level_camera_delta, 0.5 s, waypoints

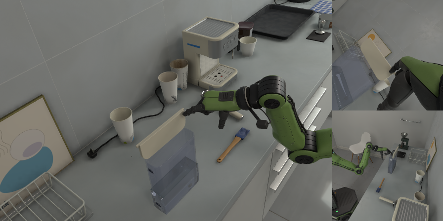R 47 599 694, -40 86 33, -89 -45 10, 72, tips 15 -12 123, 16 105 124, 6 44 74, -10 40 66. Camera 868, -7 62 78, 99 11 0

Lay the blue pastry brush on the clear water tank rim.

R548533517500510491474t500517501i499479502m500500500r500500500
